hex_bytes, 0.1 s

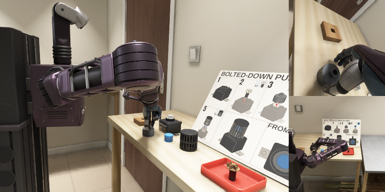R 24 241 755, -1 100 0, 28 1 96, 53, tips 13 6 105, 20 73 106, 5 72 106, -8 34 55, -18 32 50. Base. Camera 1128, 0 16 99, 100 -3 0

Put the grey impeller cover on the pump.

8027FF8378008008007A78008158008008008008008008008008008007FE80D7F2800800800
